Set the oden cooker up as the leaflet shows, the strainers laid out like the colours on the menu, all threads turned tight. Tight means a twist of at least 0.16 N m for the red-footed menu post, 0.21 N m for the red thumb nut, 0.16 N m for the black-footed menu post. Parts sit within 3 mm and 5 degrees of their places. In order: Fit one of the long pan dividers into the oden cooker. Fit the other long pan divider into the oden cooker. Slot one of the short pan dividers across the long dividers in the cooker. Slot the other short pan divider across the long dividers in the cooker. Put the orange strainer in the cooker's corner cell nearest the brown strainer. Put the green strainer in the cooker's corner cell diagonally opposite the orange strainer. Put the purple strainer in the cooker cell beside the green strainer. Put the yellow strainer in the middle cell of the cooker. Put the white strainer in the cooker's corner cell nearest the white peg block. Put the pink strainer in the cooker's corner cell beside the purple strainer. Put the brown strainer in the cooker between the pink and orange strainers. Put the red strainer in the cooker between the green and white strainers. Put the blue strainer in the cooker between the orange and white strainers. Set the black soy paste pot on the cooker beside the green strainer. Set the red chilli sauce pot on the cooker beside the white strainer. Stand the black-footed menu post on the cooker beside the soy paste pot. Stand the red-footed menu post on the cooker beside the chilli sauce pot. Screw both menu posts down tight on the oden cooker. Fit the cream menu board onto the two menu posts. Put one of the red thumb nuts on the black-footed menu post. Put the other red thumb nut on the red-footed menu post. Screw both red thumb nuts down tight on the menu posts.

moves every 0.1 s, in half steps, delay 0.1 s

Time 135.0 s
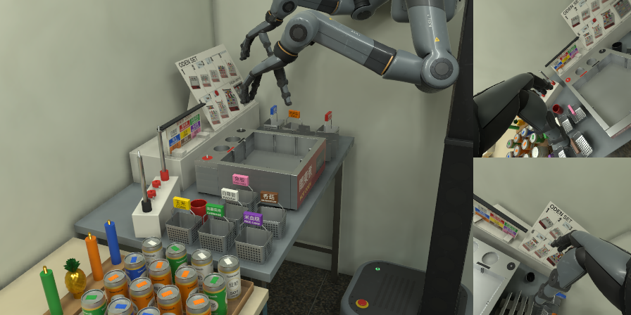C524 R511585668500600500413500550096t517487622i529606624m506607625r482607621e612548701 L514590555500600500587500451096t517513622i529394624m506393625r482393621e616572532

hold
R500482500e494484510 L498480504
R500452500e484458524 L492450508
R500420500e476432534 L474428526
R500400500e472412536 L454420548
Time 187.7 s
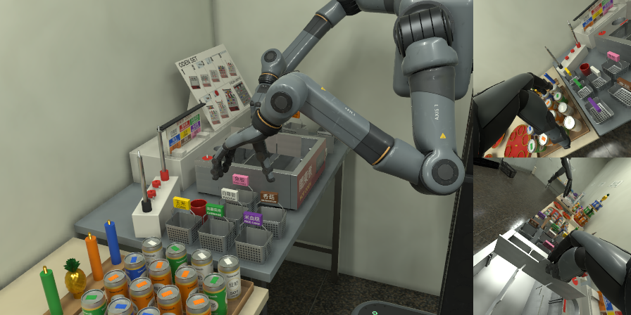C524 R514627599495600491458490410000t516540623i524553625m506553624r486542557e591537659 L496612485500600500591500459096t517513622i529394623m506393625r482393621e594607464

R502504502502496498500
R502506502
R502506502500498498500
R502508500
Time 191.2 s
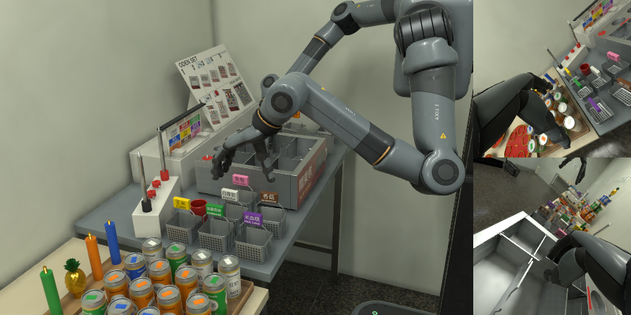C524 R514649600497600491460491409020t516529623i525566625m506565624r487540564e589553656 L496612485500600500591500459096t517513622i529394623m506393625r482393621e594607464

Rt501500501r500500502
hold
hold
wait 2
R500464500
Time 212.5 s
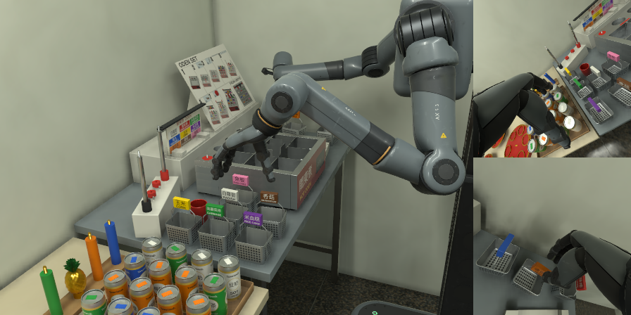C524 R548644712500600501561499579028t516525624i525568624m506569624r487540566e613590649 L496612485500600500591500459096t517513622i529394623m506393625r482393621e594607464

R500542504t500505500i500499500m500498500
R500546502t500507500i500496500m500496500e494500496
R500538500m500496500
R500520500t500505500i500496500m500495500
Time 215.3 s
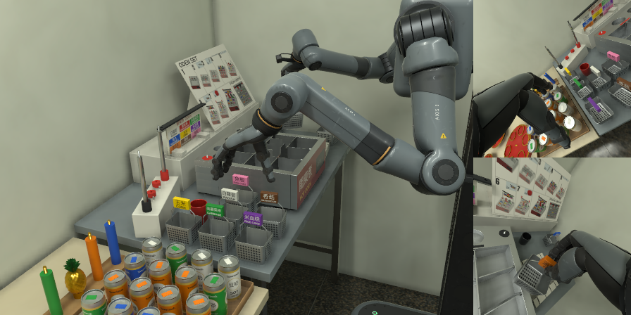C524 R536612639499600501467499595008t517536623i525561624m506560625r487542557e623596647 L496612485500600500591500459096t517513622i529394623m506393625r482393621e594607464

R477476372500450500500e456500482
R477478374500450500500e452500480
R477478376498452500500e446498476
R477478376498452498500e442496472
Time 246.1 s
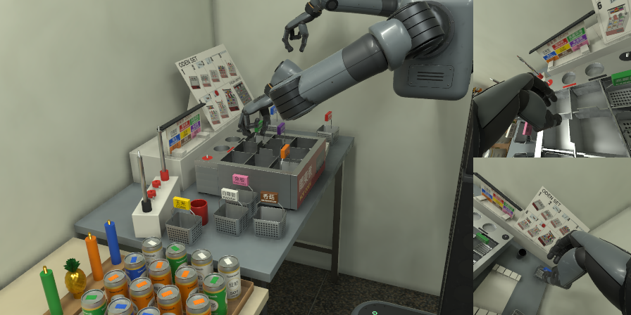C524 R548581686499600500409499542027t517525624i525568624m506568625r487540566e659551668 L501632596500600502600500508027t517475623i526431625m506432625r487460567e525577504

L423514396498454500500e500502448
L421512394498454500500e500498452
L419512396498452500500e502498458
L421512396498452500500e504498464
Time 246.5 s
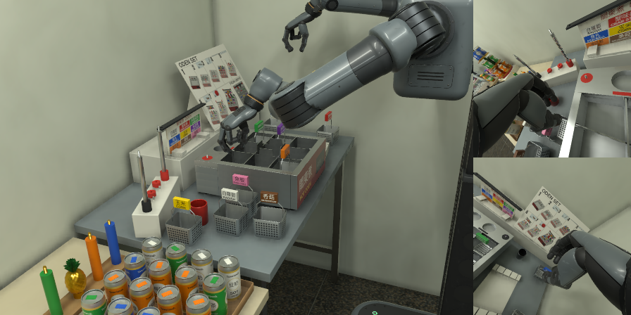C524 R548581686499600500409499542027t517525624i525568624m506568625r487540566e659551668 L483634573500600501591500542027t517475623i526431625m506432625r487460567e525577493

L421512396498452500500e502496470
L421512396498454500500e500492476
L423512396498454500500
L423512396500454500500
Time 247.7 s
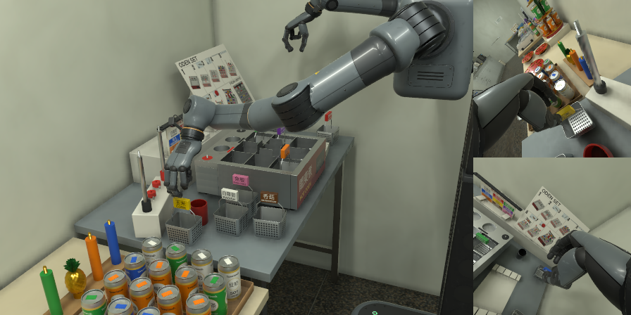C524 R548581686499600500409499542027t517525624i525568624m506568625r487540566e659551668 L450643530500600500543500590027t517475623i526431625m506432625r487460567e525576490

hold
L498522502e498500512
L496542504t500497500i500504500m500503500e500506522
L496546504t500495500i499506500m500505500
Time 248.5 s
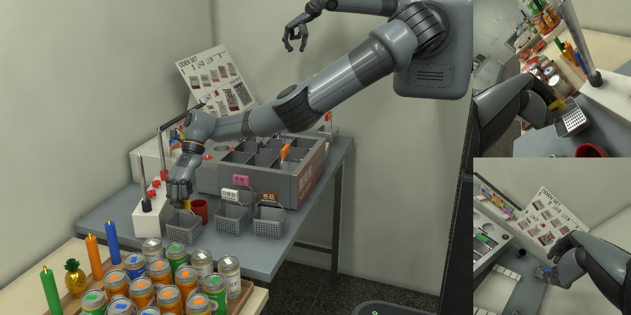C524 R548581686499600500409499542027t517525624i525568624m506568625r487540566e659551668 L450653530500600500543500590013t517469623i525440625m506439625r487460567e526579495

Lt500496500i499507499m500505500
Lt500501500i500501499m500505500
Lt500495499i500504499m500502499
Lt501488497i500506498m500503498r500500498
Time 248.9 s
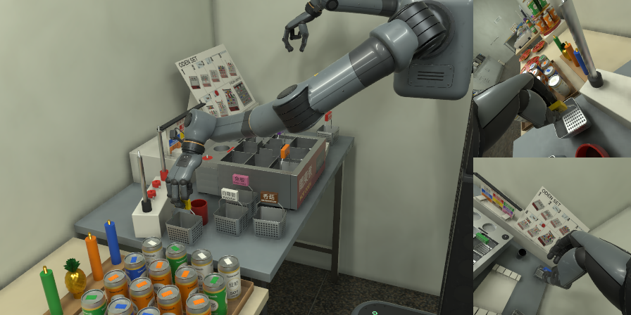C524 R548581686499600500409499542027t517525624i525568624m506568625r487540566e659551668 L450653530500600500543500590010t517470624i524443625m506443625r487460567e526579495

Lt502482494i499508497m500505496r500500497
L500494500i499508497m500506497r500500497
L500466500t502483495i499510497m500507497r500500497
L500430500m500508497r500500497
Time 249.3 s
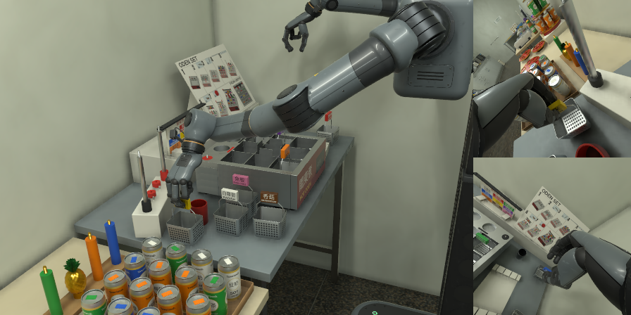C524 R547581686499600500409499542027t517525624i525568624m506568625r487540566e659551668 L450650530500600500543500590008t517467623i524443625m506442624r487460563e526578494

L502400502500502500500r500500497
L508384508500504500500r500500497e484460466
L520382526500514500500e486458468
L536392546500526498500r500499497e490466474
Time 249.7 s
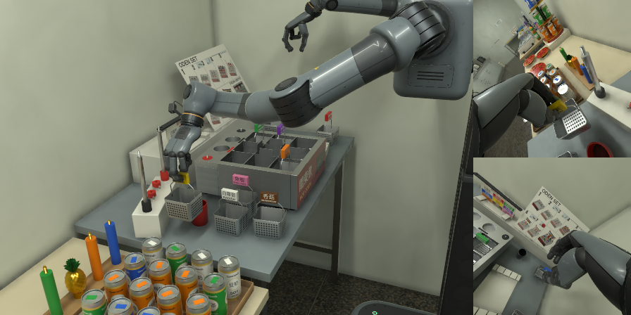C524 R548581686499600500409499542027t517525624i525568624m506568625r487540566e659551668 L452626533499600501548500588008t516467624i524443625m506443625r487460559e523571486

L554422566498536498500e494480484
L566452582500544500500e498492492
L573474588500548500500r500499499e500498500
L575488588500550498500e500502506
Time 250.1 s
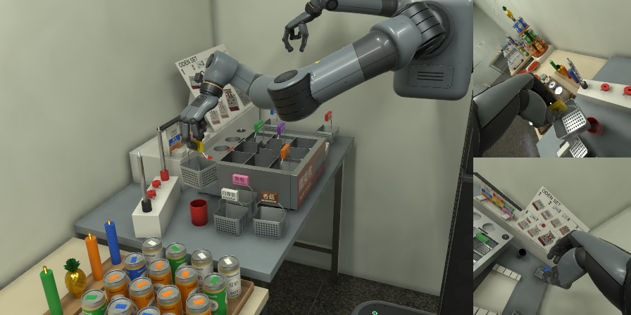C524 R548581686499600500409499542027t517525624i525568624m506568625r487540566e659551668 L465614549499600500573501568008t516467624i524443625m506443625r487458557e523568483

L572494586500550498500e498504512
L573494588500550500500e496502518
L573494588500550500500e496502522
L575492588502550500500e496502526
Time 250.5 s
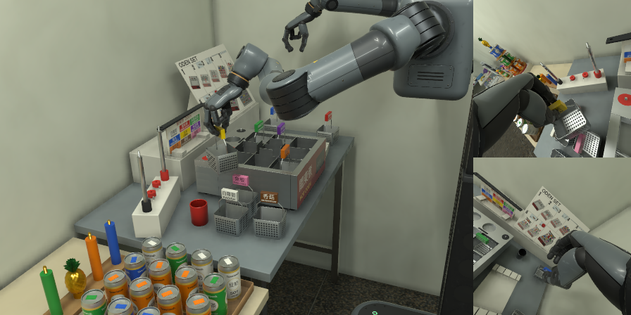C524 R548581686499600500409499542027t517525624i525568624m506568625r487540566e659551668 L481613568499600500593501536008t516467624i524443625m506443625r487458557e522568487

L574494586502548500500e496502530
L572494586500548500500e494498536
L570492586500550500500
L572492586500550500500
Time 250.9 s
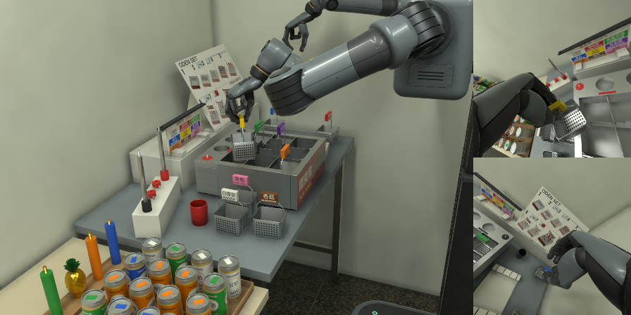C524 R548581686499600500409499542027t517525624i525568624m506568625r487540566e659551668 L498611587498600500600502499008t516467624i524443625m506443625r487458557e521568496

L572494584500550500500
L572494584502550500500e498494546
L566494578502544500500e498490546
L556496568500538500500
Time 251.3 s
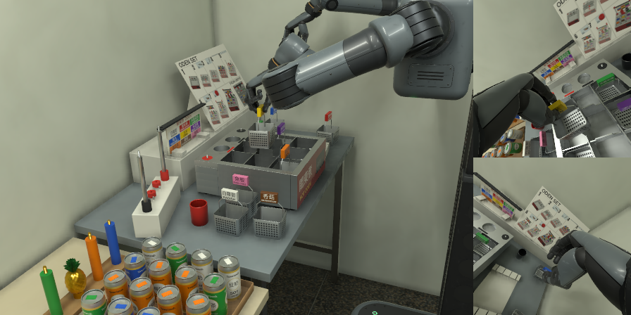C524 R548581686499600500409499542027t517525624i525568624m506568625r487540566e659551668 L513610606498600501593502463008t516467624i524443625m506443625r487458557e521568506

L536508544500526500500
L516516518502512498500
L504514502
Lt503483494r500499500
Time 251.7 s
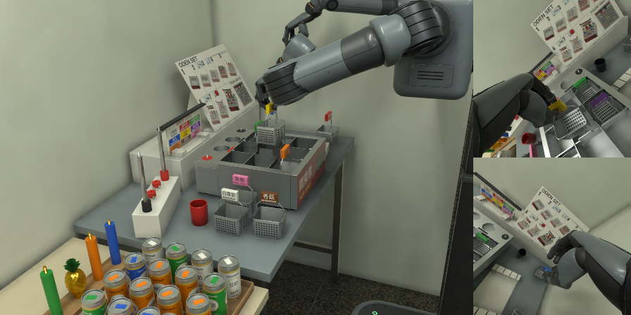C524 R548581686499600500409499542027t517525624i525568624m506568625r487540566e659551668 L518612612499600501588502452008t516467624i524443625m506443625r487458557e521568510

hold
L500498500
hold
hold
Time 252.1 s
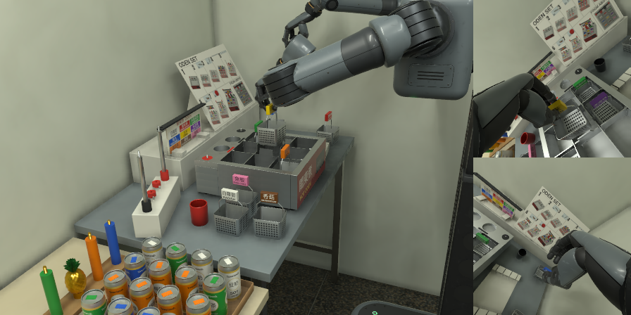C524 R548581686499600500409499542027t517525624i525568624m506568625r487540566e659551668 L518613612499600501588502452008t517467623i524443625m506443625r486457557e521569509

hold
L498516498504492502500
L496536498508486504500
L498558500506490502500
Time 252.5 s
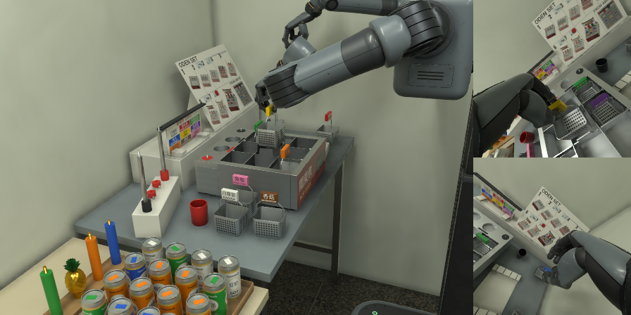C524 R548581686499600500409499542027t517525624i525568624m506568625r487540566e659551668 L518616612497600504590504457008t517467623i524443625m506443625r486457557e522571509

L500570500e512524500
L500574500e512522500
L500574500e514524502
L502560500e512522502
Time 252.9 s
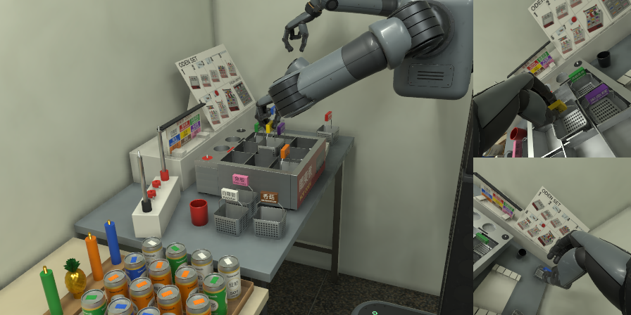C524 R548581686499600500409499542027t517525624i525568624m506568625r487540566e659551668 L518632612497600504591504458008t517467623i524443625m506443625r486457557e525577510

L502546498e508516502
L500524498
L500506500
hold
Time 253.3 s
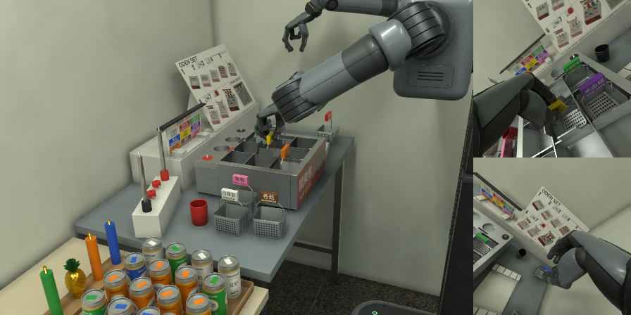C524 R548581686499600500409499542027t517525624i525568624m506568625r487540566e659551668 L518639612497600505591505458008t517467623i524443625m506443625r486457557e527579510

hold
Lt502488496i499508497m500505497
Lt501496499i500503499m500502499
Lt500501500i500499500m500499500
Lt500501500i500498500m500499500
Lt500501500i500498500m500498500
Lt500502500i500498500m500497500
Lt500505500i501494500m500494500r500501501
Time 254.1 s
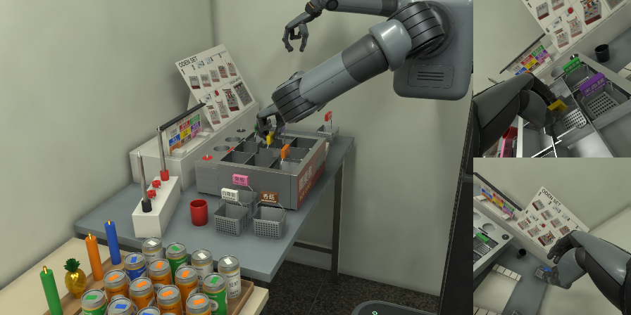C524 R548581686499600500409499542027t517525624i525568624m506568625r487540566e659551668 L518639612497600505591504458013t517470624i525440626m506440625r486457557e527579510

Lt500508500i501490499m500491500r500501505
Lt500505500r500503507
Lt500501500i500496500r500502507
Li500499500m500499500r500501505
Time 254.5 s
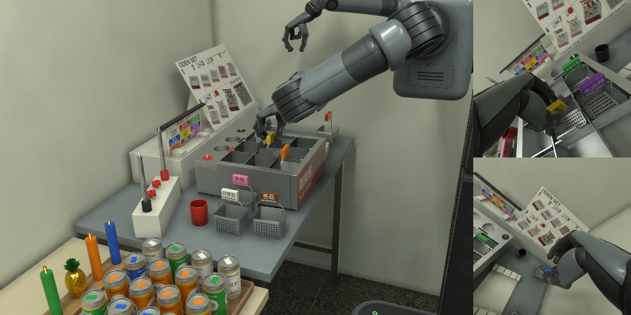C524 R548581686499600500409499542027t517525624i525568624m506568625r487540566e659551668 L518639612497600505591504458028t517476624i526431625m506431625r487460564e527579510

hold
hold
Lr500500501
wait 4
L490490478500514502500
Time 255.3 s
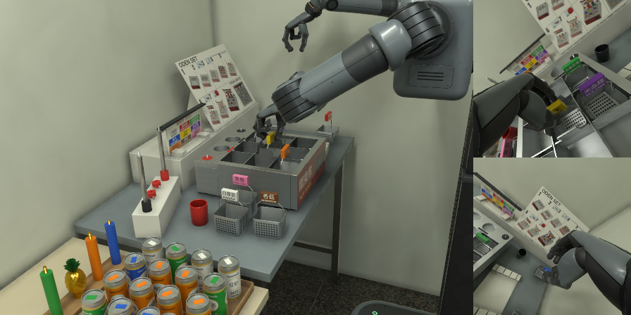C524 R548581686499600500409499542027t517525624i525568624m506568625r487540566e659551668 L518639612497600505591505458027t517475624i525431625m506431625r487460567e527579510

L480484456498528502500
L470490434498538500500
L466498424498546500500
L464502420498548500500e487444404
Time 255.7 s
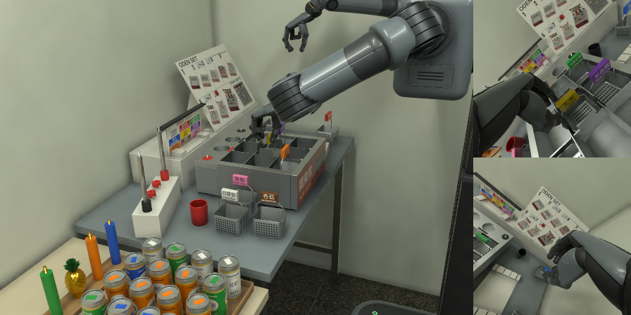C524 R548581686499600500409499542027t517525624i525568624m506568625r487540566e659551668 L512637600497600504576505435027t517475624i525431625m506431625r487460567e523572492

L464502422498550500500
L464502424498550500500
L462502422498548500500
L462502422496548498500
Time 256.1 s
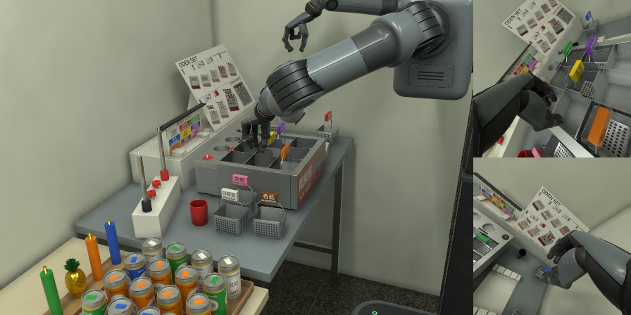C524 R548581686499600500409499542027t517525624i525568624m506568625r487540566e659551668 L504637582497600503546504411027t517475624i525431625m506431625r487460567e522558475

L464502424496548498500
L468500436498542500500
Re500502500 L474500448500534500500e488412516
L478502456500530498500e482400546
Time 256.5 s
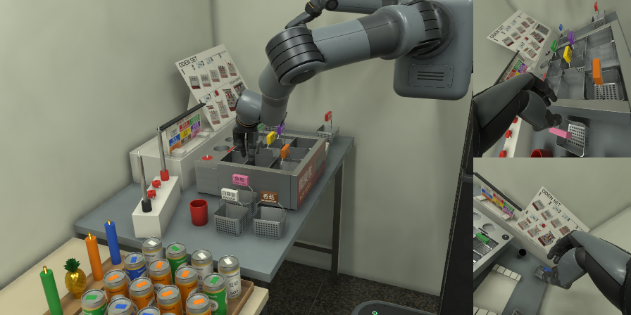C524 R548581686499600500409499542027t517525624i525568624m506568625r487540566e659551668 L498638568499600502516502401027t517475624i525431625m506431625r487460567e521540472

L488504470500524498500e478392580
L484498474498516502500e487388610
L474492470496512504500e496424580
L480494472496512502500e502472524
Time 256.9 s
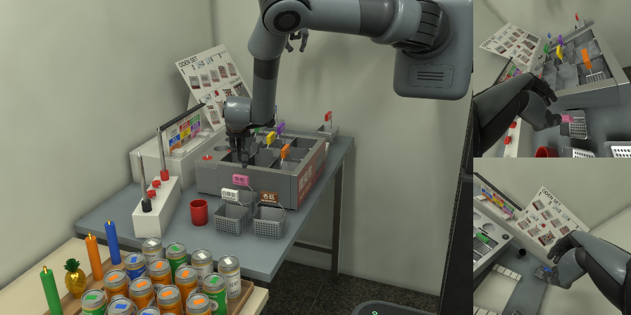C524 R548582686499600500409499542027t517525624i525568624m506568625r487540566e659551668 L493638562498600502501502400027t517475624i525431625m506431625r487460567e518519489

L494504474498514498500e500504496
L494504474498514498500e500510488
L492504474498514498500e500510488
L484502464500524498500e500516484
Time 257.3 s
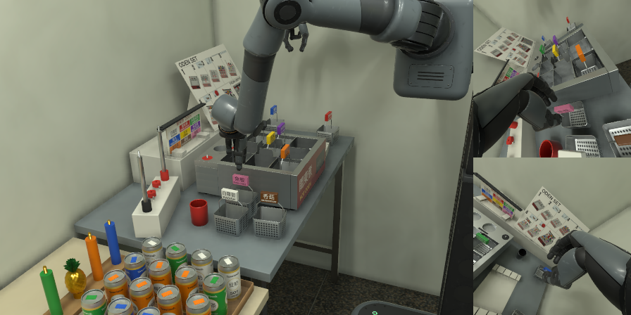C524 R548581685499600500409499542027t517525624i525568624m506568625r487540566e659551668 L491638556499600501491501400027t517475624i525431625m506431625r487460567e518521487

L476502444500538498500e500520482
L470506428498546498500e498524488
L470512428498546498500e496532494
L478518448498532500500e496534494
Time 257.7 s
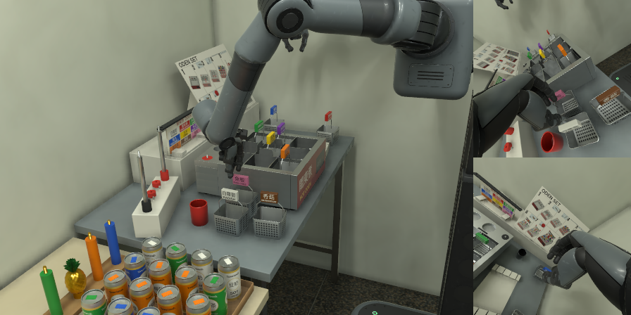C524 R548581686499600500409499542027t517525624i525568624m506568625r487540566e659551668 L485639543500600501461501408027t517475624i525431625m506431625r487460567e518526485

L488524476498516500500e496538494
L496518494
hold
hold
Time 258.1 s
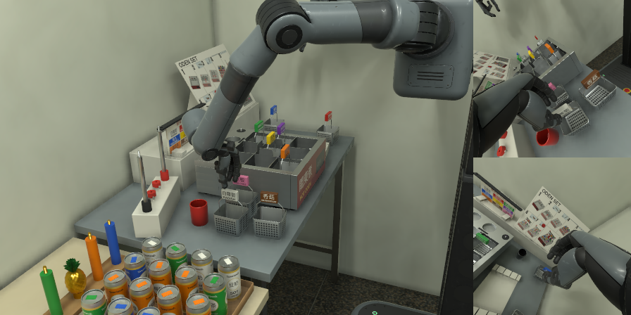C524 R548581686499600500409499542027t517525624i525568624m506568625r487540566e659551668 L483643539500600500454500411027t517475624i525431625m506431625r487460567e517532484

hold
hold
L502524506e498524500
L502544512500502500500t500497500i500503500m500503500e496546504
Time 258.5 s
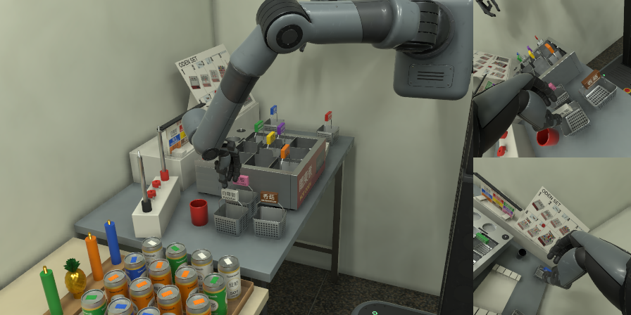C524 R548581686499600500409499542027t517525624i525568624m506568625r487540566e659551668 L484645540500600500454500411027t517475624i525431625m506431625r487460567e517534484

L502550508t500495500i500505500m500505500e496552504
L500542502t500495500i500505500m500505500e500546498
L500524500t500495500i500505500m500505500
L500506498t500495500i500505500m500505500
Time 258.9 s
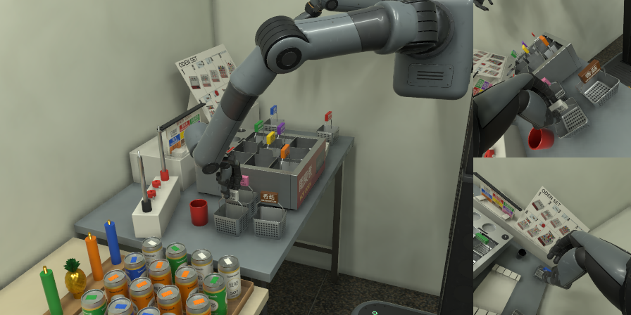C524 R547581686499600500409499542027t517525624i525568624m506568625r487540566e659551668 L484654541500600500454500411016t517470624i525437625m506437625r487460567e517543484

Lt500495500i499505500m500505500
Lt500495500i499506500m500505500
Lt500499500i500501500m500501500
Lt501493497i500503498m500503498r500500499
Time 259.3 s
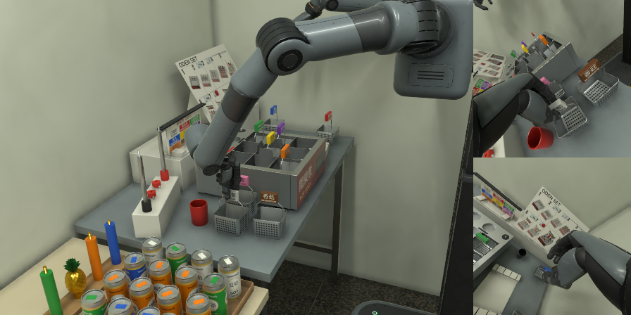C524 R548581686499600500409499542027t517525624i525568624m506568625r487540566e659551668 L484653541500600500454500411010t516468624i525441625m506441625r487460567e517543484

Lt502486495i500505497m500505497r500500497
Lt502483494i499508497m500507496
L500494500r500500497
L500466500t501485495r500500497
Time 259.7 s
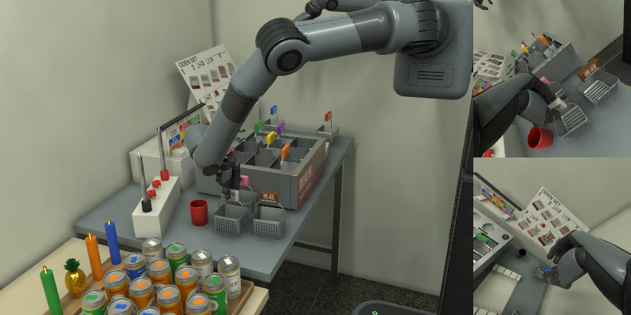C524 R548581686499600500409499542027t517525624i525568624m506568625r487540566e659551668 L484653541500600500454500411008t517466623i525441624m506441624r487460564e517542484

L500432500r500500497
L500400502500498500500r500500497
L502384504500496500500
L504382518500486498500t502485495r500499497
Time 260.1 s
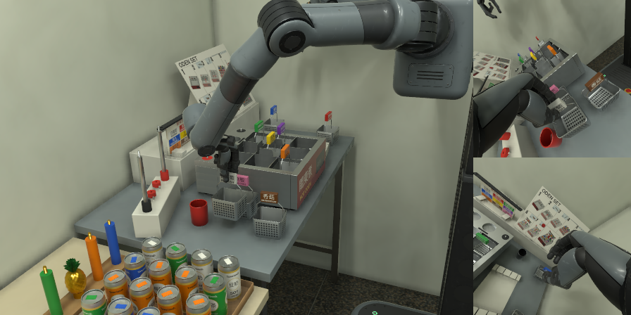C524 R548581686499600500409499542027t517525624i525568624m506568625r487540566e659551668 L483634541499600500455500411008t516466623i525441624m506441624r487460560e519528478

L504390534500474498500
L504422546500462500500
L504450558500454500500r500499499
L504478560500452500500
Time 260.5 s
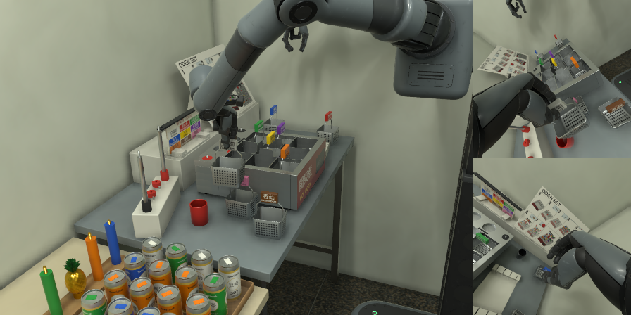C524 R548581686499600500409499542027t517525624i525568624m506568625r487540566e659551668 L485616551499600500481500402008t516466623i525441624m506441624r487459558e523516475

L504492562502452502500
L506498560502452502500
L506500562502452502500
L504500562502452502500
